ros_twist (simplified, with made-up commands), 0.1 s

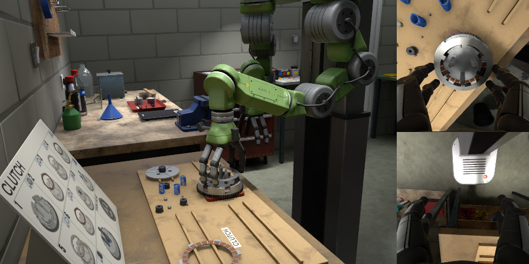R 149 -121 56, 0 0 -100, 0 100 0, 126, tips 18 -74 147, 18 74 147, -18 74 147, -18 -74 147. L 431 197 71, 0 0 -100, -91 -42 0, 107, tips 18 62 146, 18 -61 147, -18 -56 147, -18 56 147. Base. Camera 819 993 430, -36 -90 -26, -92 38 -4

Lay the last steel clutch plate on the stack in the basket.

right_twist: {linear: {x: 0.000, y: 0.000, z: 0.000}, angular: {x: 0.00, y: 0.00, z: 0.00}}
right_gripper: {position: 0.126}
right_thumb: {thumb_x: 0.000, thumb_y: 0.000, thumb_z: 0.000}
right_index: {index_x: 0.000, index_y: 0.000, index_z: 0.000}
right_middle: {middle_x: 0.000, middle_y: 0.000, middle_z: 0.000}
right_ring: {ring_x: 0.000, ring_y: 0.000, ring_z: 0.000}
left_twist: {linear: {x: 0.003, y: -0.002, z: -0.048}, angular: {x: 0.00, y: 0.00, z: 0.00}}
left_gripper: {position: 0.092}
left_thumb: {thumb_x: 0.000, thumb_y: -0.011, thumb_z: -0.001}
left_index: {index_x: 0.000, index_y: 0.011, index_z: 0.001}
left_middle: {middle_x: 0.000, middle_y: 0.000, middle_z: 0.000}
left_ring: {ring_x: 0.000, ring_y: -0.011, ring_z: 0.001}
cmd_vel: {linear: {x: 0.000, y: 0.000}, angular: {z: 0.00}}
